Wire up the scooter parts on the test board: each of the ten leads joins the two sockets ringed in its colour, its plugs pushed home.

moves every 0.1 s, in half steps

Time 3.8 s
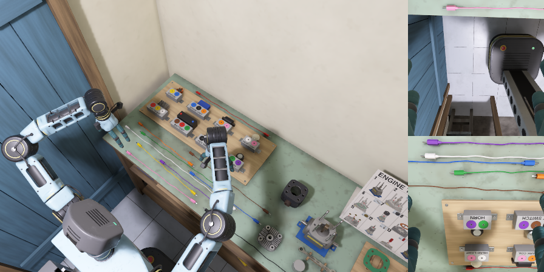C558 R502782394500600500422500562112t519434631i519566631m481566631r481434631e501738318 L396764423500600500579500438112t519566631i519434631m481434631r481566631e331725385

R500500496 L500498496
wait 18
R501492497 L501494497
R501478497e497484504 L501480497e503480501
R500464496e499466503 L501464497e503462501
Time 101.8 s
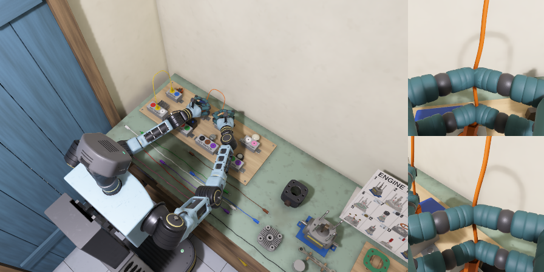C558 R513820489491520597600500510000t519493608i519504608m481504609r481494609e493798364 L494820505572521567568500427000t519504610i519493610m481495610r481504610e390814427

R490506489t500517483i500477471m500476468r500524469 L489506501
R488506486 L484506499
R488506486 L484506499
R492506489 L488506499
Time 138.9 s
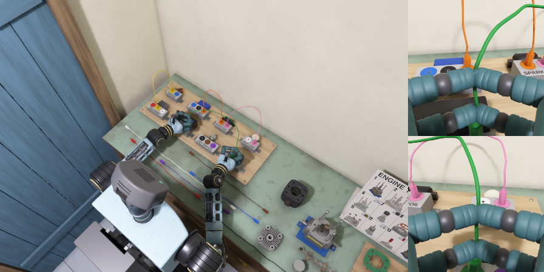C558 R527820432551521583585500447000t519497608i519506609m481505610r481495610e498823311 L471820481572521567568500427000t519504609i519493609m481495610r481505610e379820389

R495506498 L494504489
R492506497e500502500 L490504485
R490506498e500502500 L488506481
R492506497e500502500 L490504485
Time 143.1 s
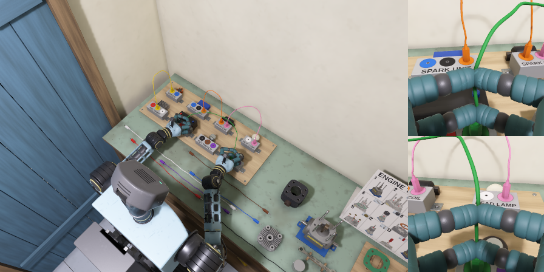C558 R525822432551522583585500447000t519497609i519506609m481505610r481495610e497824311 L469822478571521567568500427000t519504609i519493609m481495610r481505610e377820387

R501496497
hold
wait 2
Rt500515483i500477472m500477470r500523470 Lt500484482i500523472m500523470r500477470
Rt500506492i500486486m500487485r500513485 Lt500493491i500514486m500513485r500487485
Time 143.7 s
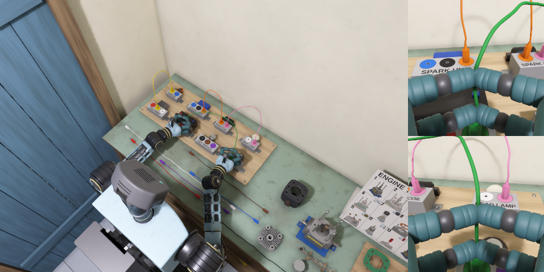C558 R525822432551521583585500447000t519496608i519506609m481505610r481495610e496824310 L469822478571521567568500427000t519504609i519493609m481495610r481505610e377820386

Rt500494499i500501497m500503496r500497496 Lt500506498i500499497m500497496r500503496
Rt500489501i500508500m500509499r500491499 Lt500510500i500492500m500490499r500510499
Rt500489502i500510501m500510500r500490500 Lt500510501i500490501m500489501r500510500
Rt500493501i500508501 Li500492502r500510501
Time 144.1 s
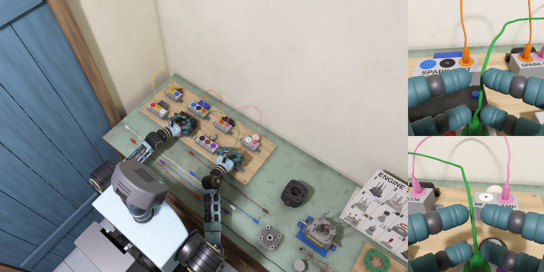C558 R525822432551521583585500447011t519486609i519513609m481513609r481487609e496824310 L469822478572521567568500427011t519514609i519487609m481487609r481513609e377820386

Rt500498501i500503501m500504501r500496501 Lt500502501i500497501m500496501r500504501
Rm500501500r500499500 Lm500499500r500501500
R494490488t500501500 L493490490t500499500m500501500r500499500
R484474470e502504478 L480474474
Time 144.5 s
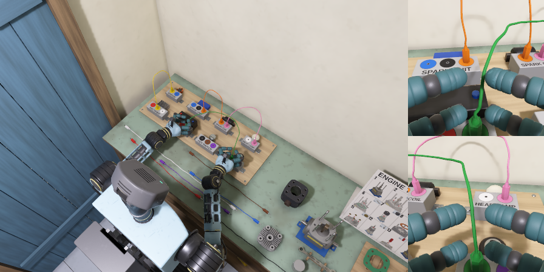C558 R525821431551521583585500447013t519485609i519515609m481515609r481485609e496824310 L468821477571521567568500427013t519514610i519485609m481485609r481515609e377820386

R480460454495492498500e520504465 L472458460497508504500r500499500
R483452446484480495500e554498461 L474450450494522510500
R486454444471464492500 L486452444490536516500
R491458444461452491500 L500456439486548521500e397394597
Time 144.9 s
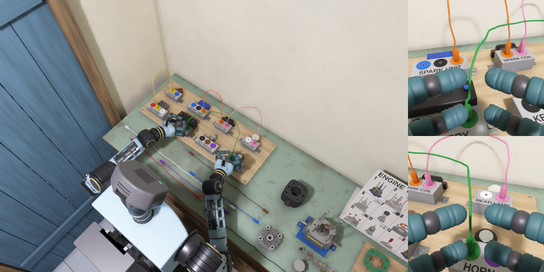C558 R522815423544527586589495456013t519486609i519514609m481515609r481485609e503824304 L465814470577526559561501421013t519514609i519486609m481486609r481515609e366814389

R496464441456446489500 L512462433488554524500e412376607
R502470436452442487500 L519468424490558528500
R506476429451442485500 L525474419493558531500
R512482424450444483500 L529480413496558531500
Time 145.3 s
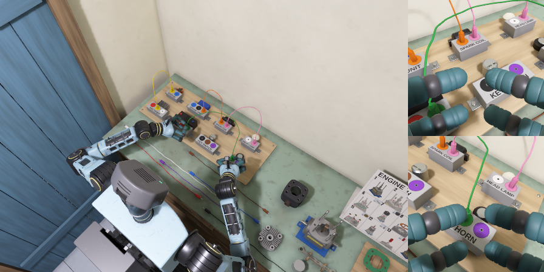C558 R521810413519547586597480489013t519486609i519514609m481515609r481485609e525816298 L468809458586541531533503406013t519514609i519486609m481486609r481515609e353794405

R516488419448446482500 L534486410500556534500
R522496416448448482500 L536494404504556538500
R526504412445450481500 L538502401510554545500
R528512406444452480500 L539510398514552549500
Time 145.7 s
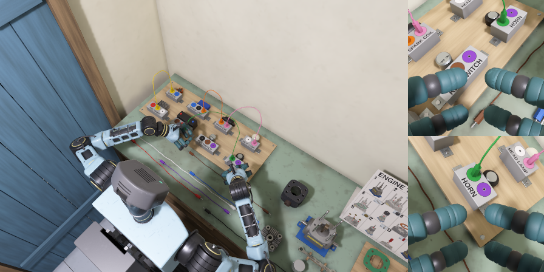C558 R525810398501573569591471530013t519486609i519514609m481515609r481485609e540804293 L475809440578562503496509400013t519514609i519486609m481486609r481515609e357786417

R531520405442458481500 L544520398517548554500
R533528404442462481500 L544528398521542557500
R533538408443466482500 L544536403521538561500
R532544411446470483500 L539544407522532563500
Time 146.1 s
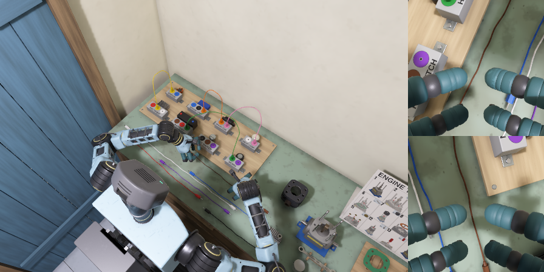C558 R529815383498589545580474555013t519486609i519514609m481515609r481485609e547795290 L481814424557582494471513405013t519514609i519486609m481486609r481515609e377793425

R530552414447474485500 L534552414523528565500
R528558420447478485500 L529560422522524568500
R524562429448480487500 L523564432519522567500e648498497
R519564442454482490500 L518564443515518560500e627480497
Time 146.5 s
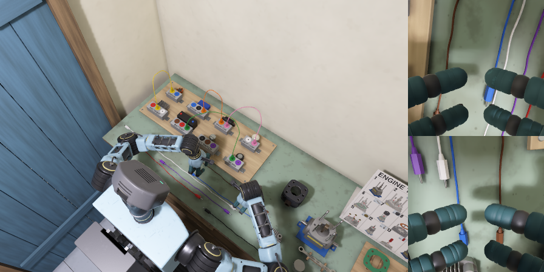C558 R535826368502599513567489573013t519486609i519514609m481515609r481485609e548792288 L486826410515599500451508413013t519514609i519486609m481486609r481515609e404795427

R513560455462484493500 L509560457512514548500e595470500
R507556467471488492500 L505556470507512535500e566470501
R502546478479490495500 L500548482502510521500e539478502
R500536487 L499538489501506511500e520484503
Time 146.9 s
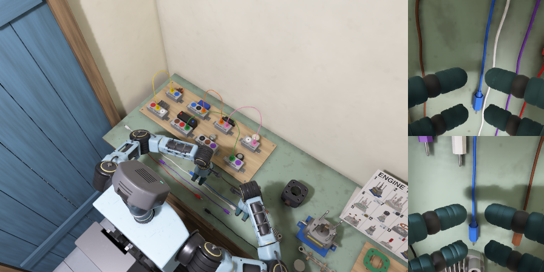C558 R537835362505600497562499578013t519486609i519514609m481515609r481485609e548793290 L487835405496600504444501417013t519514609i519486609m481486609r481515609e418790427

R497524495 L497524495e506490503
L498512496
R497504499
hold
hold
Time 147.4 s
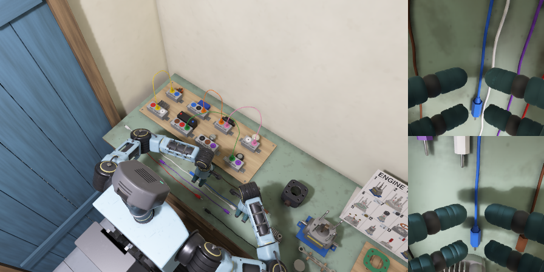C558 R536838361505600495561500579013t519486609i519514609m481515609r481485609e547794290 L487838404494600504444500417013t519514609i519486609m481486609r481515609e419789428

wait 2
L496500500
R496498502 L496500502
L496500502
hold
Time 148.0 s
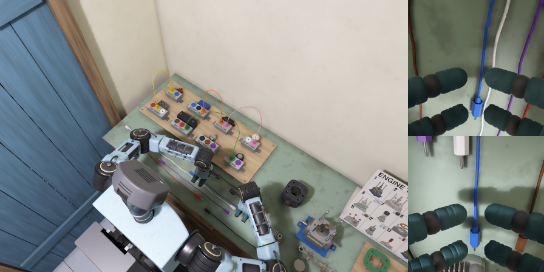C558 R536838362506600495561500579013t519486609i519514609m481515609r481485609e547794290 L487838405494600504444500417013t519514609i519486609m481486609r481515609e418789428

hold
hold
R500512496
R503528494500502500500
R506552490500504500500
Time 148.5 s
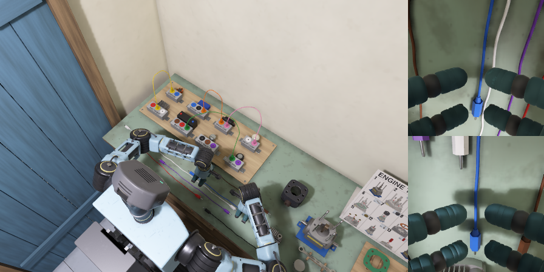C558 R537840361505600495561500579013t519486609i519514609m481515609r481485609e547794289 L487838405494600504444500417013t519514609i519486609m481486609r481515609e418789428

R507564492500506500500
R505556493
R500536496
R499518498
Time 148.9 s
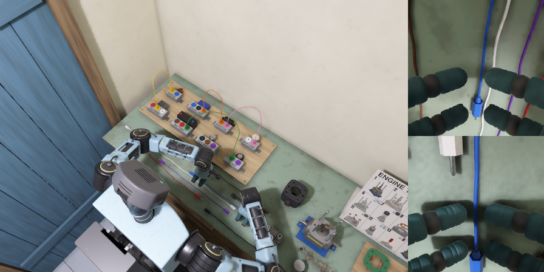C558 R538850360505600495564501577013t519486609i519514609m481515609r481485609e546796287 L487838405494600504444500417013t519514609i519486609m481486609r481515609e418789428

R497508499
hold
hold
Rt500505500i500496500m500495500r500505500
hold
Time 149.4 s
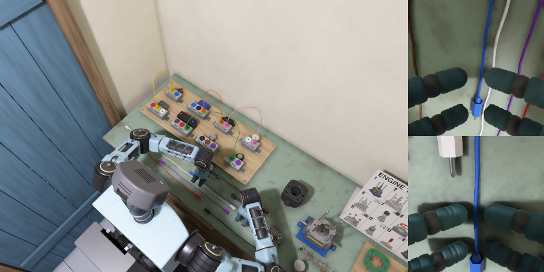C558 R538850360505600495563500577010t519487608i519514608m481514609r481486609e545796287 L487838405494600504444500417013t519514609i519486609m481486609r481515609e418789428

Ri500496501r500505500
Rt500504501i500496501m500495500r500505500
Rt500504501i500496501m500495500r500505500
Rt500504501i500496501m500495500r500505500
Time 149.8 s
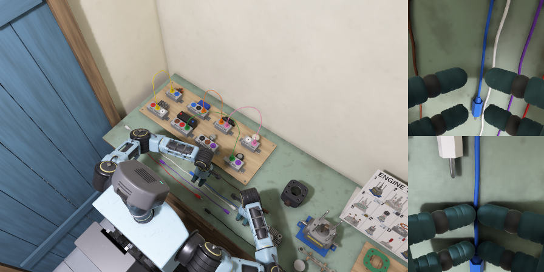C558 R538850360505600495563500577000t519493608i519508608m481508609r481492609e545796287 L487838405494600504444500417013t519514609i519486609m481486609r481515609e418789428

Rt500504501i500496501m500495500r500505500
Rt500505501i500495501m500495500r500505500
Rt500505500i500495500m500494499r500506499
R499504498t500503499i500494499m500493498r500507498
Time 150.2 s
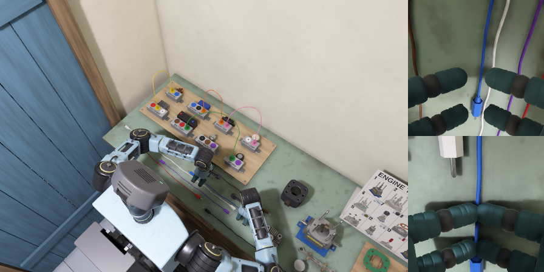C558 R538850360505600496563500577000t519495611i519507610m481507611r481493612e546796287 L487838405494600504444500417013t519514609i519486609m481486609r481515609e418789428

Rt500505496i500493495m500492493r500509493
Rt500512488i500482483m500481481r500519480
Rt500518481i500476471m500475468r500525467
Rt500519479i500474468m500474465r500526465
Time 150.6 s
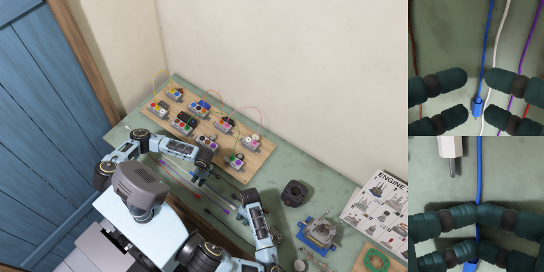C558 R538850360505600496563500577000t519496609i519507609m481505611r481495611e546796287 L487838405494600504444500417013t519514609i519486609m481486609r481515609e418789428

R499500498
R499484498i500475469m500475467
R499464498
R502440499r500525467 L501498497
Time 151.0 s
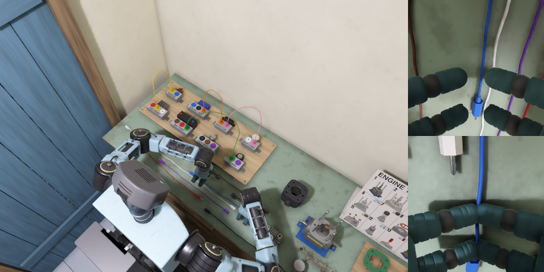C558 R538849360505600495564500577000t519496609i519506609m481505610r481495610e546796287 L487838405494600504444500417013t519514609i519486609m481486609r481515609e418789428

R507426501 L501498497500498500500
R533432507 L503500496
R559448514 L503500496
R565470516 L503500496
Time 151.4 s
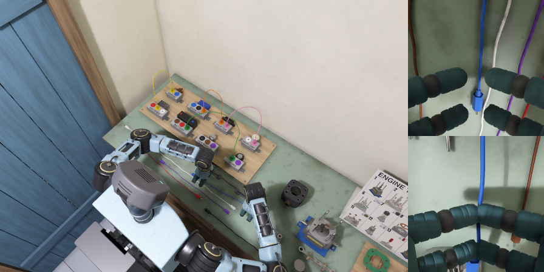C558 R543837362505600495564500577000t519496609i519506609m481505610r481496610e548792289 L488838404494600504444500417013t519514609i519486609m481486609r481515609e419789427

R554488512
R538496507
R524500503
R513498502
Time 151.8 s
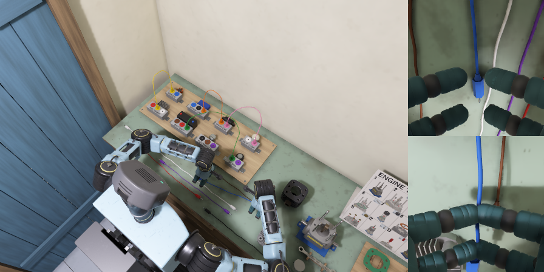C558 R551836363505600495563501577000t519496609i519506609m481505610r481496610e549791290 L488838404494600504444500417013t519514609i519486609m481486609r481515609e419789427

hold
hold
hold
Rt500518481
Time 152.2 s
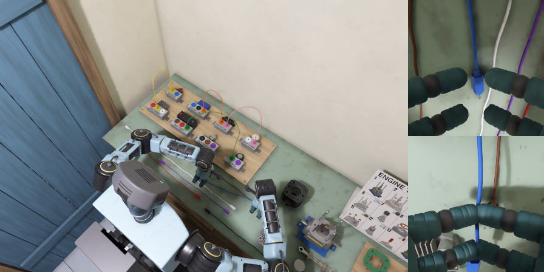C558 R552836364505600495563500577000t519496609i519506609m481505610r481496610e549791290 L488838404494600504444500417013t519514609i519486609m481486609r481515609e419789427

hold
hold
hold
hold
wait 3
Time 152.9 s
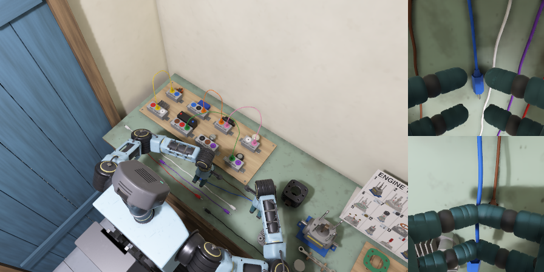C558 R552836364505600495563500577000t519496609i519507609m481505610r481496610e549791290 L488838404494600504444500417013t519514609i519486609m481486609r481515609e419789427

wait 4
Ri500475468
hold
L501502497500498500500
L508512494500496500500
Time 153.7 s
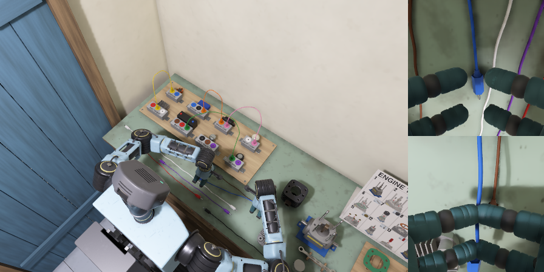C558 R552836364505600495564500577000t519496609i519507609m481505610r481496610e549791290 L488838404494600504445500417013t519514609i519486609m481486609r481515609e419789427

L516526487500492500500
L523550483500488500500
L525564483499486498500
L517554489
